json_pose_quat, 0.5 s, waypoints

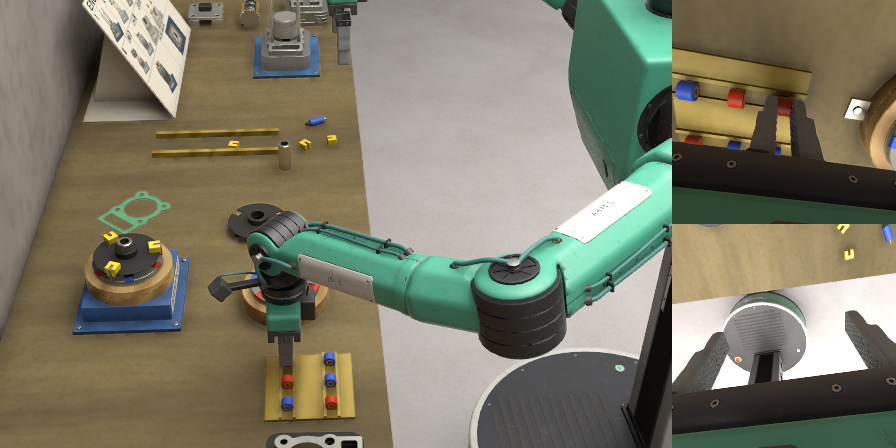R 533 -224 299, 0 0 -100, 0 -100 0, 110. L 656 254 30, 0 0 -100, -4 -100 0, 13. Camera 656 1341 1082, -6 -80 -60, -100 8 -1
{"right": {"position": [0.533, -0.224, 0.299], "rotation": [0.000, -1.000, 0.000, 0.001], "gripper": 0.110}, "left": {"position": [0.656, 0.254, 0.030], "rotation": [0.001, 1.000, -0.020, 0.002], "gripper": 0.013}}

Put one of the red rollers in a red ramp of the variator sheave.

{"left": {"position": [0.646, 0.207, 0.100], "rotation": [0.002, 0.997, -0.080, 0.003], "gripper": 0.009}}
